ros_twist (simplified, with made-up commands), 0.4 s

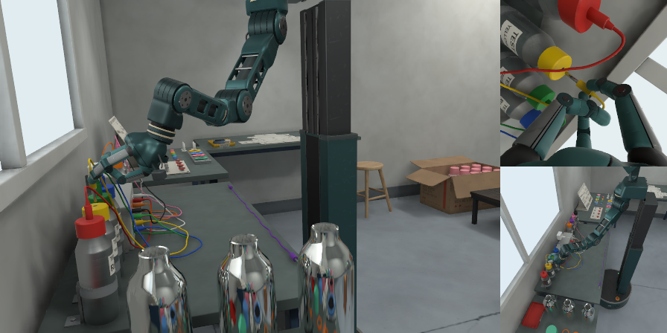R 598 385 264, 89 -1 -46, 46 0 89, 21, tips 0 29 106, 12 7 151, -12 7 151. Base. Camera 497 1277 447, -25 -95 -20, -96 26 -5

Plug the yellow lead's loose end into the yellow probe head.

twist: {linear: {x: -0.001, y: 0.001, z: -0.028}, angular: {x: 0.00, y: 0.00, z: 0.00}}
gripper: {position: 0.006}
thumb: {thumb_x: 0.000, thumb_y: 0.000, thumb_z: 0.000}
index: {index_x: 0.000, index_y: 0.000, index_z: 0.000}
middle: {middle_x: 0.000, middle_y: 0.000, middle_z: 0.000}
cmd_vel: {linear: {x: 0.000, y: 0.000}, angular: {z: 0.000}}
